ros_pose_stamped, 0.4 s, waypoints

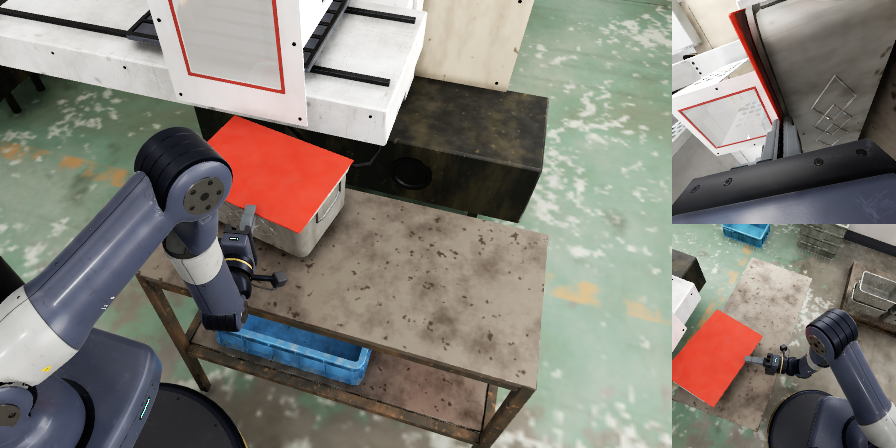R 186 495 137, -20 98 1, 0 1 -100, 3. Camera 559 -89 943, -19 59 -78, 95 30 -1
pose: {position: {x: 0.1862, y: 0.4952, z: 0.1369}, orientation: {x: -0.698, y: -0.072, z: 0.071, w: 0.708}}
gripper: {position: 0.0035}

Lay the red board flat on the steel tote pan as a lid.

pose: {position: {x: 0.1867, y: 0.4951, z: 0.1372}, orientation: {x: -0.699, y: -0.072, z: 0.071, w: 0.708}}
gripper: {position: 0.0235}
